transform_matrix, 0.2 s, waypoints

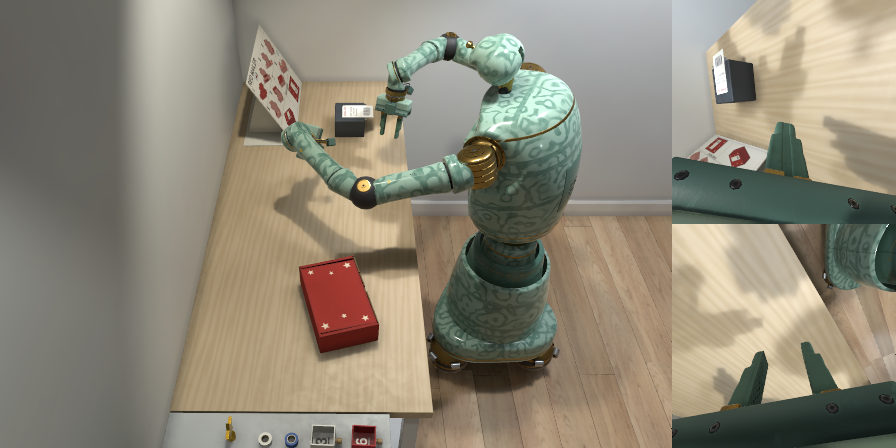R 472 9 145, -2 28 -96, -100 -7 0, 40. L 647 179 135, 5 -70 -71, -4 71 -71, 0. Base. Camera -183 1556 1389, 35 -62 -71, -88 -48 -2
right matrix: 0.065 -0.998 -0.017 0.472 -0.958 -0.067 0.280 0.009 -0.280 -0.002 -0.960 0.145; gripper: 0.040
left matrix: -0.998 -0.036 0.046 0.647 -0.058 0.708 -0.704 0.179 -0.007 -0.706 -0.709 0.135; gripper: 0.000
base: 0.000 0.000 0.000

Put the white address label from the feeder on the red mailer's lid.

right matrix: 0.065 -0.998 -0.017 0.472 -0.959 -0.068 0.275 0.012 -0.275 -0.002 -0.961 0.146
left matrix: -0.998 -0.035 0.048 0.647 -0.059 0.704 -0.707 0.181 -0.010 -0.709 -0.705 0.135
base: -0.001 -0.012 -0.025
